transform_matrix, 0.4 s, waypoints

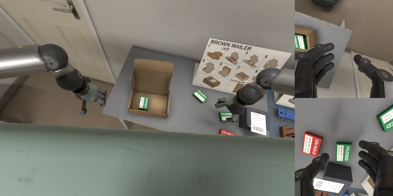R 375 -403 115, 2 -9 -100, 98 20 0, 61, tips 0 -40 145, 23 38 147, 0 38 147, -23 39 147. L 370 266 206, 12 -1 -99, -1 100 -1, 40, tips 0 30 145, 23 -28 146, 0 -28 147, -23 -28 146. Base. Head 3 66. Camera 114 3 822, 41 2 -91, 5 -100 0
right matrix: -0.195 0.981 0.016 0.375 0.976 0.196 -0.095 -0.403 -0.096 -0.002 -0.995 0.115; gripper: 0.061; thumb: 0.000 -0.040 0.145; index: 0.023 0.038 0.147; middle: 0.000 0.038 0.147; ring: -0.023 0.039 0.147
left matrix: -0.993 -0.007 0.118 0.370 -0.009 1.000 -0.011 0.266 -0.118 -0.012 -0.993 0.206; gripper: 0.040; thumb: 0.000 0.030 0.145; index: 0.023 -0.028 0.146; middle: 0.000 -0.028 0.147; ring: -0.023 -0.028 0.146
base: 0.000 0.000 0.000
head: 0.054 1.144

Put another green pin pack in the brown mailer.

right matrix: -0.042 0.999 0.004 0.377 0.994 0.042 -0.102 -0.466 -0.102 0.000 -0.995 0.108; index: 0.023 0.039 0.147; middle: 0.000 0.039 0.147
left matrix: -0.993 -0.001 0.121 0.370 -0.003 1.000 -0.012 0.266 -0.121 -0.012 -0.993 0.206
head: 0.052 1.141
